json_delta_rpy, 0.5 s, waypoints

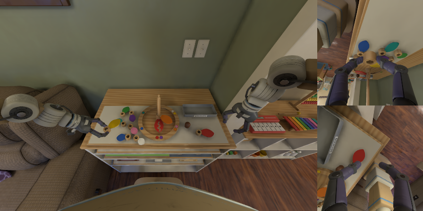R 370 -363 164, 0 0 -100, -86 -52 0, 43, tips 0 -30 146, 0 29 147. L 373 287 118, 22 -45 -86, 89 45 -1, 25, tips 0 21 145, 0 -21 146. Base. Head 0 49. Camera 94 1 634, 66 0 -75, 0 -100 0

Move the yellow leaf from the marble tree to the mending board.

{"right": {"position": {"x": 0.4, "y": -0.6, "z": -0.3}, "thumb": {"thumb_x": 0.0, "thumb_y": -0.2, "thumb_z": 0.0}, "index": {"index_x": 0.0, "index_y": 0.4, "index_z": 0.1}}, "left": {"position": {"x": -12.8, "y": 29.7, "z": -81.7}, "rotation": {"roll": 0.3, "pitch": -0.3, "yaw": 3.6}, "grip": 0.08, "thumb": {"thumb_x": 0.0, "thumb_y": -12.7, "thumb_z": -4.6}, "index": {"index_x": 0.0, "index_y": 20.5, "index_z": -7.5}}, "base": {"forward": 0.1, "left": -0.1, "turn_left": 0.0}, "head": {"pan": 0.1, "tilt": 0.0}}
